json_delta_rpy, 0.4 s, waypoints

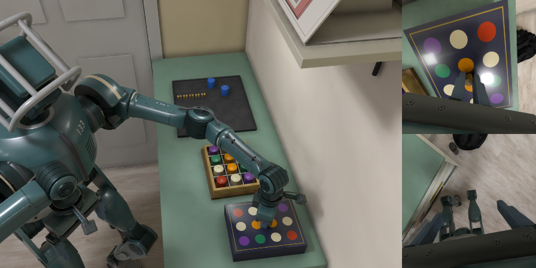R 319 -150 1093, 0 0 -100, 0 -100 0, 110. L 633 230 890, 0 1 -100, 21 -98 -1, 15. Base. Camera 792 -360 1865, -38 59 -71, 84 53 -1

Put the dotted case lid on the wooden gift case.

{"left": {"position": {"x": -7.0, "y": 5.4, "z": 47.7}, "rotation": {"roll": 0.0, "pitch": 0.0, "yaw": 3.2}, "grip": 0.00}, "base": {"forward": -0.1, "left": 0.2, "turn_left": 0.0}}
